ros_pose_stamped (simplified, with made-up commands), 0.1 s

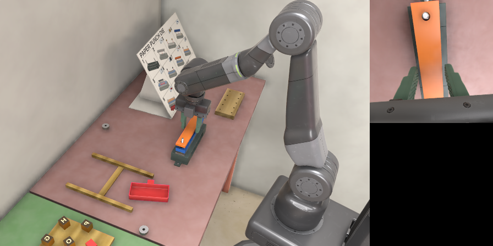R 491 -19 88, 0 0 -100, -97 -23 0, 42. Base. Camera 18 801 908, 40 -65 -65, -82 -57 7
pose: {position: {x: 0.4913, y: -0.0190, z: 0.0882}, orientation: {x: 0.784, y: -0.620, z: 0.000, w: 0.002}}
gripper: {position: 0.0416}
base: {forward: 0.0000, left: 0.0000, turn_left: 0.000}

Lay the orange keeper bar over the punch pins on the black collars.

pose: {position: {x: 0.4909, y: -0.0186, z: 0.0892}, orientation: {x: 0.784, y: -0.621, z: 0.001, w: 0.001}}
gripper: {position: 0.0491}
base: {forward: -0.0001, left: -0.0001, turn_left: 0.000}
